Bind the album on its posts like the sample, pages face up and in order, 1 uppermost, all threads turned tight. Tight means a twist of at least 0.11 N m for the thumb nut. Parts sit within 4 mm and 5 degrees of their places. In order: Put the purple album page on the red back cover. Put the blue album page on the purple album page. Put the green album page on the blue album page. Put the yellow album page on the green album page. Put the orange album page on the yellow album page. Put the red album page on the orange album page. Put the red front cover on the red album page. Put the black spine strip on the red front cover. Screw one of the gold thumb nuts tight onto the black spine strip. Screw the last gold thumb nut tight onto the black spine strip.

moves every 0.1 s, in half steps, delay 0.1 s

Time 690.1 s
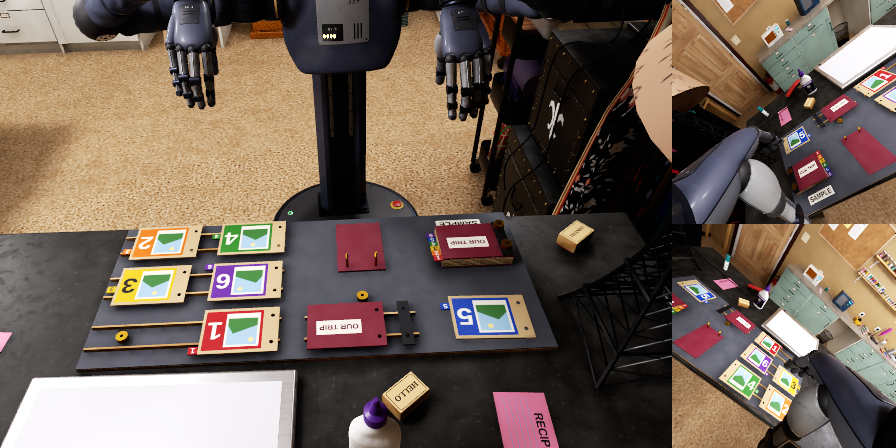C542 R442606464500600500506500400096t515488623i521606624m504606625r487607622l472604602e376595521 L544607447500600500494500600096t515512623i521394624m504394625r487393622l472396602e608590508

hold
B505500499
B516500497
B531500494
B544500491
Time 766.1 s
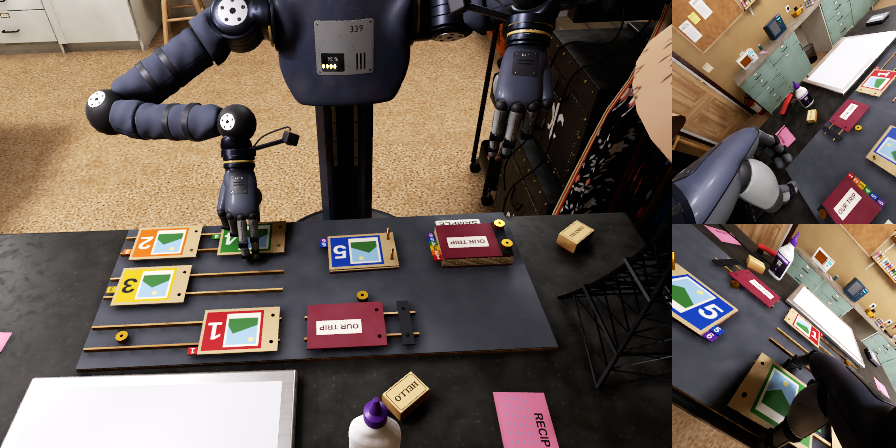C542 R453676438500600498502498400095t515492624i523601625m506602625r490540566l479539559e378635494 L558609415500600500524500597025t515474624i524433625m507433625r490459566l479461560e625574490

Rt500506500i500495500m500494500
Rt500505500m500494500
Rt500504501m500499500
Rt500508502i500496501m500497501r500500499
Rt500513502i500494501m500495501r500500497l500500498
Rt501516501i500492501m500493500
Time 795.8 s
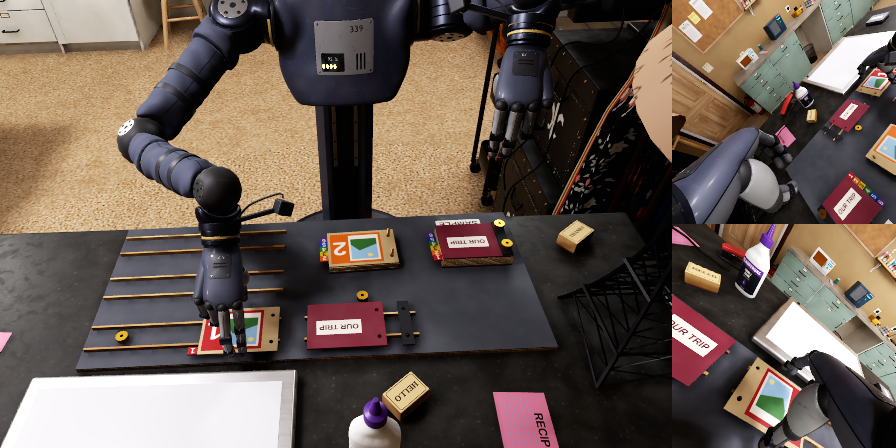C542 R454672382500600498502498400096t515491624i524601626m506602626r490540566l479539559e401638468 L558609415500600500524500597025t515474624i524433625m507433625r490459566l479461560e625574490

R500522500
R501514502
hold
hold
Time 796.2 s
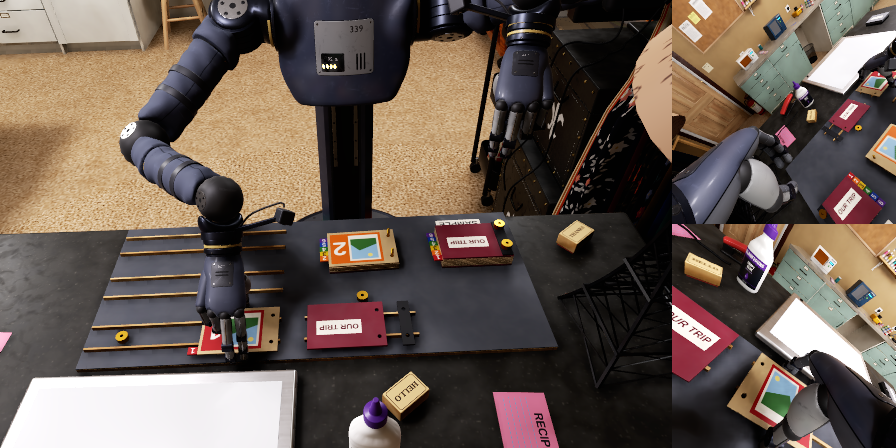C542 R454675382500600498502498400096t515491624i524601626m506602625r490540566l479539559e401639468 L558609415500600500524500597025t515474624i524433625m507433625r490459566l479461560e625574490

hold
Rt500506501i500498500m500496500
Ri500498500
Rt500506500i500499499m500495499
Rt500502501i500505499m501500500
Rt500506501i500503499m500499500r500500499l500500499
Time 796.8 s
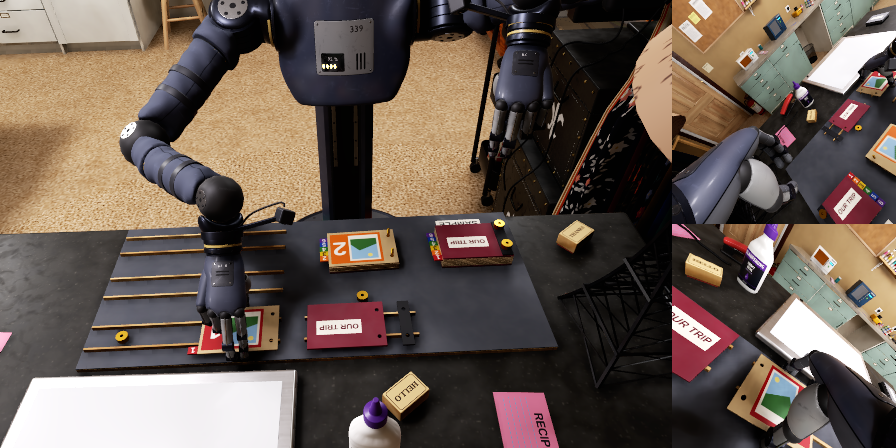C542 R454675382500600498502498400089t515494624i523598627m506598625r490540566l479539559e401639468 L558609415500600500524500597025t515474624i524433625m507433625r490459566l479461560e625574490

Rt501511502i500499500m500497501r500500497l500500497
R500490500i500497501
R499474498t500511502i500496501m500495501r500500497
R504456505m500495500r500500497l501501498
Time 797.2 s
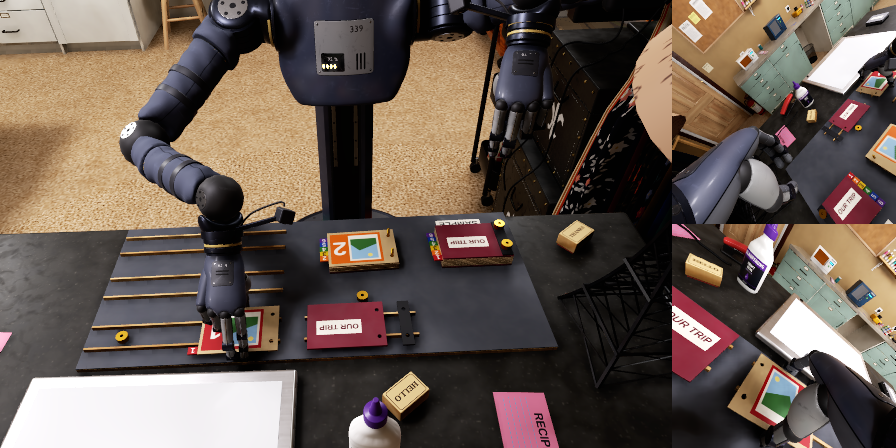C542 R454675382500600498502498400087t515496625i523599626m506598626r490540563l479540557e401639468 L558609415500600500524500597025t515474624i524433625m507433625r490459566l479461560e625574490

R517448517l501501498
R538456533t500509501r500500497l500501498e501486492
R562476552
R575492567r500501497l500500498
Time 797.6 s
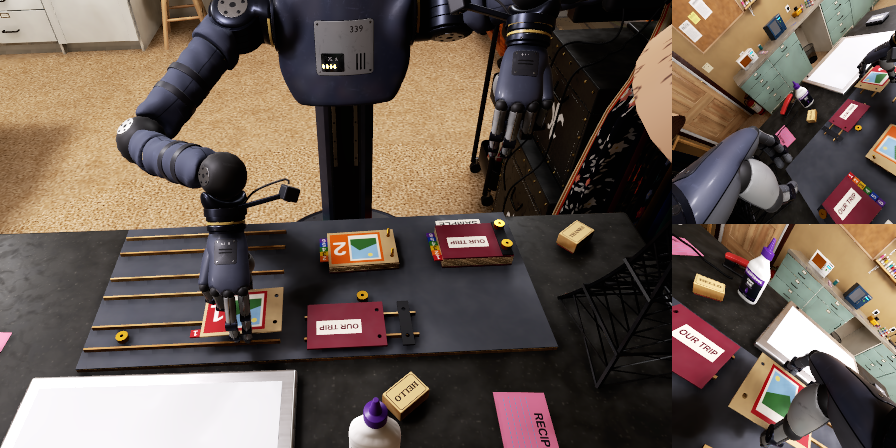C542 R458665386500600498502498400087t515497625i523599626m506598626r490540560l479541555e401636467 L558609415500600500524500597025t515474624i524433625m507433625r490459566l479461560e625574490

R582498572500498500500
R582500572l500501498
R582500572
R582500572502498499500r499501499l500501498
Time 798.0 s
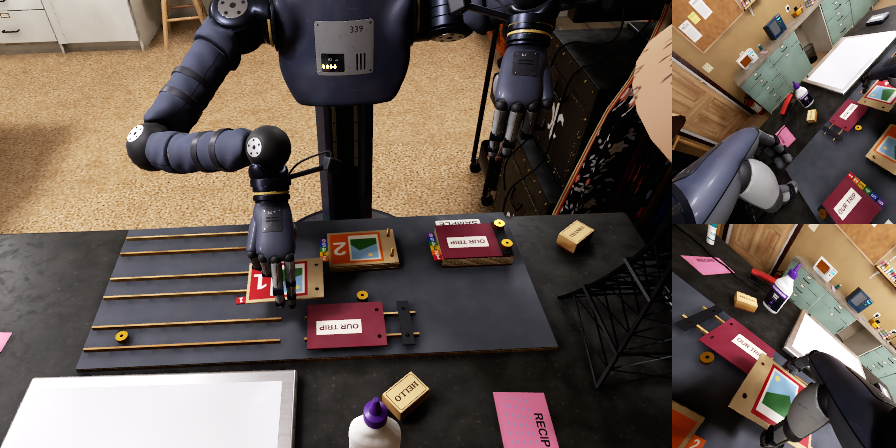C542 R478664403500600497503497400087t515497625i523599626m506598626r490541558l478541552e409641464 L558609415500600500524500597025t515474624i524433625m507433625r490459566l479461560e625574490

R582500572e550512481
R580500569501498502500
R574500566r500501499
R559504555500498500500
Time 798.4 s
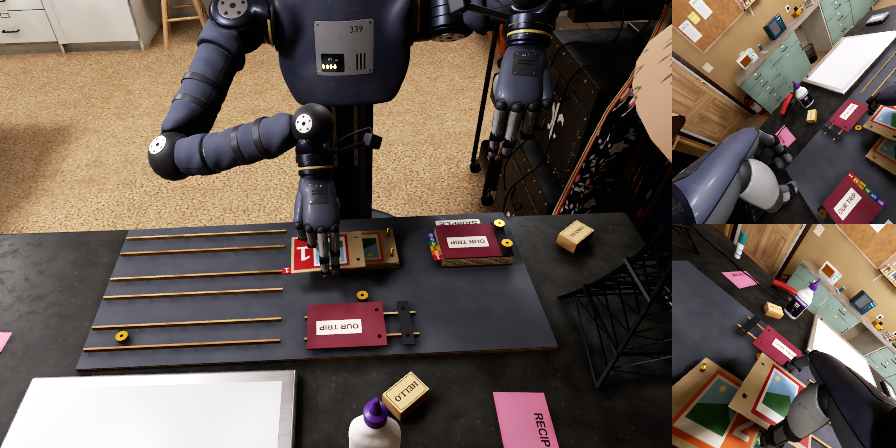C542 R496664419499600498504498400087t515497625i523599626m506598626r490542557l478542551e421644460 L558609415500600500524500597025t515474624i524433625m507433625r490459566l479461560e625574490

R540508534
R520508517
R508504506
R501502502
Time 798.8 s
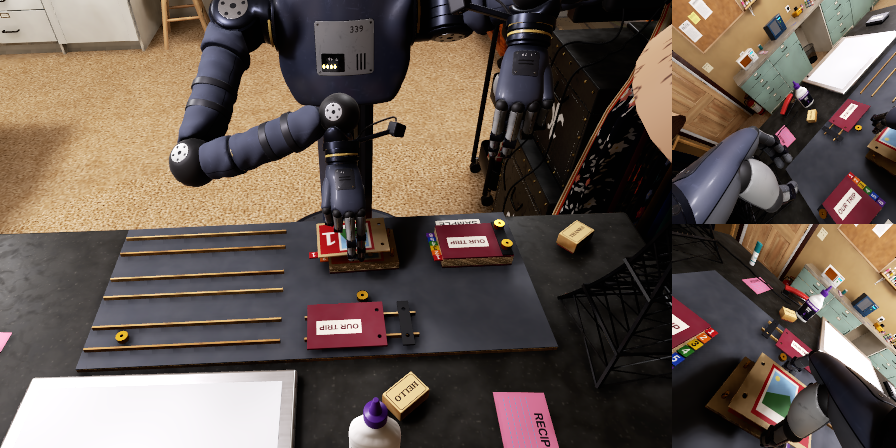C542 R503665425500600497505497400087t515497625i523599626m506598626r490542556l478542551e426646460 L558609415500600500524500597025t515474624i524433625m507433625r490459566l479461560e625574490

hold
R500500500
hold
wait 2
R508502501501500502500
